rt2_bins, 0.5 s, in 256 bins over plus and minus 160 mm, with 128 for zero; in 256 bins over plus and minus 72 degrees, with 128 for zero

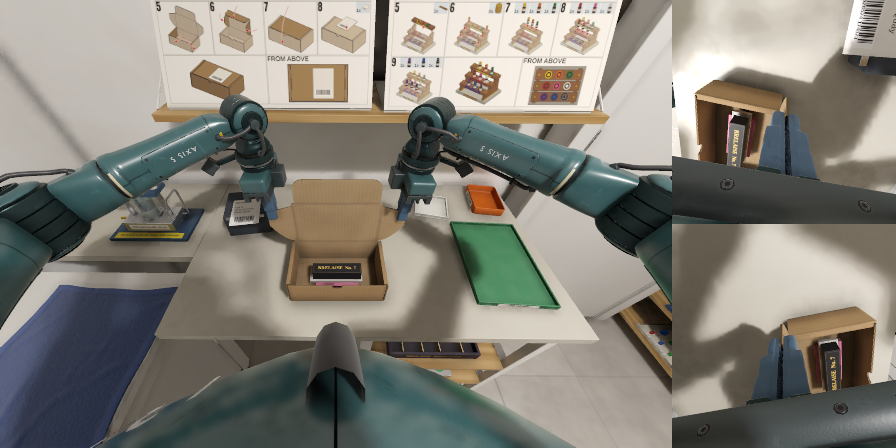R 516 -148 159, -2 5 -100, -100 -4 2, 2. L 515 141 162, -4 -5 -100, 100 -2 -4, 2. Base. Head 0 46. Camera 110 0 545, 70 0 -72, 0 -100 0

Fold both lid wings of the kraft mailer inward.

0 111 132 128 128 127 81 254 111 124 128 129 126 175 255 128 128 128 128 128
